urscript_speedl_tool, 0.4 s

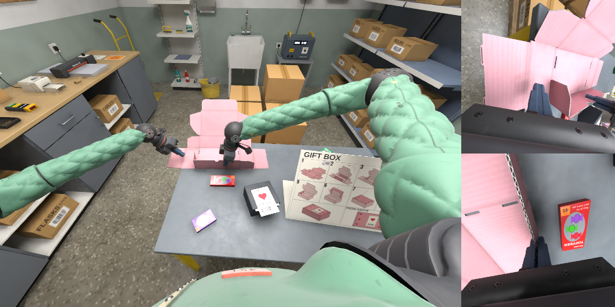R -24 621 502, -21 98 1, -1 1 -100, 3. L -261 630 570, 57 82 12, 82 -55 -12, 0. Base. Head -13 47. Camera 673, 0 74 67, 100 0 0

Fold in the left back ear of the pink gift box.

speedl(in_tool([0.000, -0.001, 0.000, 0.00, 0.00, 0.00]), a=5) # right
rq_move(254) # right
speedl(in_tool([0.003, -0.009, -0.009, 0.00, 0.00, 0.00]), a=5) # left
rq_move(254) # left
set_base([0.000, 0.000, -0.002])
set_head([0.00, 0.00])
